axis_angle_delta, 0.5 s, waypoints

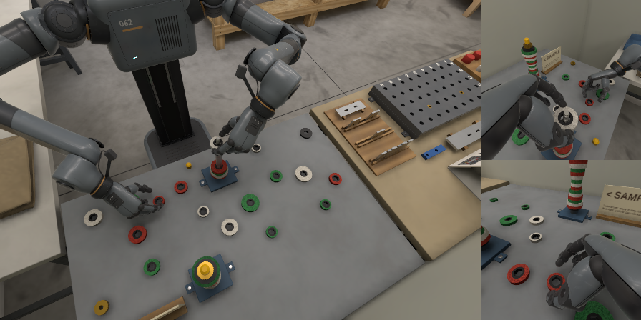R 536 -190 839, -16 55 -82, 99 14 -10, 28, tips 17 16 124, 26 77 125, 6 44 75, -13 40 67. L 543 41 1017, -42 -41 -81, -80 59 11, 24, tips 17 -19 123, 26 -74 125, 6 -45 64, -13 -42 57. Camera 873 -102 1555, -42 27 -87, 45 89 6

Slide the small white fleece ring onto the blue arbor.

right position: 0.0 0.0 0.0; gripper: 2.7; thumb: 0.0 0.0 0.0; index: 0.0 0.0 0.0; middle: 0.0 0.0 0.0; ring: 0.0 0.0 0.0
left position: 0.0 -0.1 -7.2; rotation: -0.08 -0.58 0.81 0.1; gripper: 0.9; thumb: 0.1 -0.8 -0.1; index: 0.0 0.6 -0.1; middle: 0.0 0.0 0.0; ring: 0.0 0.1 0.1
